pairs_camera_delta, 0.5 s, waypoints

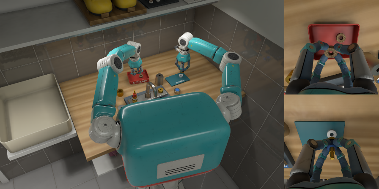R 256 -166 1535, 1 71 70, 95 22 -23, 14, tips 0 -13 123, 13 0 123, 0 15 124, -14 0 123. L -37 -147 1524, 6 54 84, 52 -73 44, 22, tips 0 16 123, 18 0 122, 0 -19 123, -17 0 123. Base. Camera 1857, 0 -71 -70

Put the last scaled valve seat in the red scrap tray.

R: position x=-1 y=+20 z=+25 grip=-14 thumb thumb_x=+0 thumb_y=+19 thumb_z=-11 index index_x=-28 index_y=+4 index_z=-20 middle middle_x=+0 middle_y=-31 middle_z=-21 ring ring_x=+27 ring_y=+4 ring_z=-19 | L: position x=+1 y=+30 z=+43 rotation rx=+0.7 ry=+0.1 rz=+0.0 grip=-15 thumb thumb_x=+0 thumb_y=-16 thumb_z=-9 index index_x=-24 index_y=-4 index_z=-14 middle middle_x=+1 middle_y=+27 middle_z=-17 ring ring_x=+24 ring_y=-4 ring_z=-14 | base forward=+0 left=+0 turn_left=+0.0
